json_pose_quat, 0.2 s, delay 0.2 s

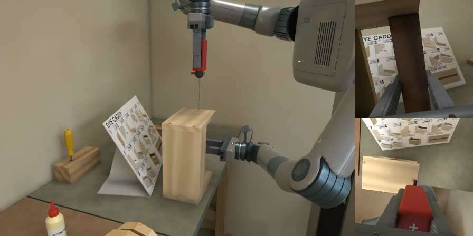R 462 -166 439, -1 0 -100, -54 -84 0, 42. L 479 -163 135, 85 -52 0, -52 -85 0, 50. Base. Camera 733 763 538, -19 -93 -30, -98 20 0
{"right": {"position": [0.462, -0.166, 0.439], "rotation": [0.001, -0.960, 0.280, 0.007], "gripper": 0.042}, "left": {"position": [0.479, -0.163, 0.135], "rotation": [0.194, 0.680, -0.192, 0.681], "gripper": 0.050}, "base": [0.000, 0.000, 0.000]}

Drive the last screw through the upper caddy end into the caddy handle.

{"right": {"position": [0.461, -0.166, 0.429], "gripper": 0.032}, "left": {"rotation": [0.196, 0.680, -0.191, 0.680], "gripper": 0.039}}
